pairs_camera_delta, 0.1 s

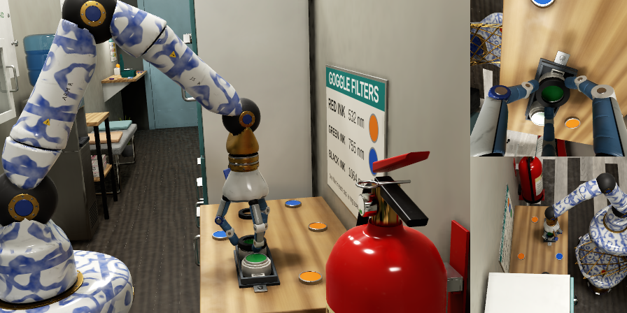R 26 168 1059, 6 97 23, 99 -2 -16, 51, tips 0 -26 146, 32 19 146, -32 20 146. Camera 461, -5 -97 -24

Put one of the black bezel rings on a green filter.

position x=+1 y=+0 z=+4 rotation rx=+1.9 ry=+27.7 rz=+6.4 grip=-15 thumb thumb_x=+0 thumb_y=+10 thumb_z=-4 index index_x=-16 index_y=-8 index_z=-4 middle middle_x=+15 middle_y=-10 middle_z=-5
